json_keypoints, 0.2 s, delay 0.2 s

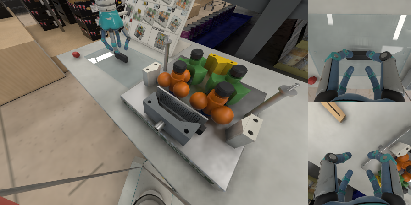R 322 -331 1015, -1 1 -100, 48 88 0, 54, tips 0 -34 123, 34 0 123, 0 34 123, -34 0 123. L 547 287 881, 0 -1 -100, 34 -94 1, 46, tips 0 30 123, 29 0 123, 0 -29 123, -29 0 123. Base. Head 15 54. Camera 147 19 1102, 57 15 -81, 26 -97 0
{"right": {"points": [323.8, -331.6, 1135.0, 304.7, -363.2, 1015.0, 339.9, -298.0, 1015.0], "thumb": [0.0, -33.9, 122.5], "index": [33.8, 0.0, 123.2], "middle": [0.0, 33.6, 122.8], "ring": [-33.7, 0.0, 123.0]}, "left": {"points": [547.2, 287.8, 1000.5, 558.7, 255.8, 880.8, 536.3, 317.7, 880.2], "thumb": [0.0, 29.7, 123.4], "index": [29.4, 0.0, 123.1], "middle": [0.0, -29.5, 123.2], "ring": [-29.2, 0.0, 123.0]}, "base": [0.0, 0.0, 0.000], "head": [0.261, 0.942]}

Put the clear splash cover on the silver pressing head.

{"right": {"points": [323.8, -331.5, 1135.0, 304.8, -363.0, 1014.9, 339.8, -298.2, 1015.0], "thumb": [0.0, -34.0, 122.5], "index": [34.1, 0.0, 123.1], "middle": [0.0, 33.7, 122.8], "ring": [-33.8, 0.0, 122.9]}, "left": {"points": [546.0, 287.1, 976.8, 557.5, 255.1, 857.1, 535.0, 317.0, 856.5], "thumb": [0.0, 30.1, 123.5], "index": [29.3, 0.0, 123.3], "middle": [0.0, -29.8, 123.3], "ring": [-29.5, 0.0, 123.1]}, "head": [0.259, 0.942]}
